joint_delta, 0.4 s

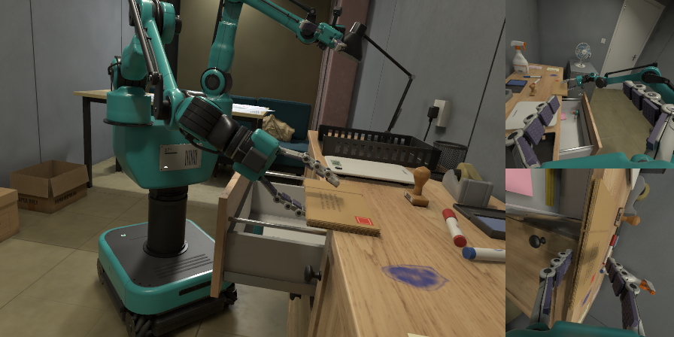R joints 8 65 125 58 57 18, 874 -112 817, 64 63 -44, 31 31 90, 66. L joints 40 7 113 81 101 114, 495 244 1151, 48 -87 -15, -75 -49 43, 116. Torso joints 24. Camera 1246 -583 1020, -74 61 -27, 61 78 11

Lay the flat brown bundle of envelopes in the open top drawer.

R500484491499499500500
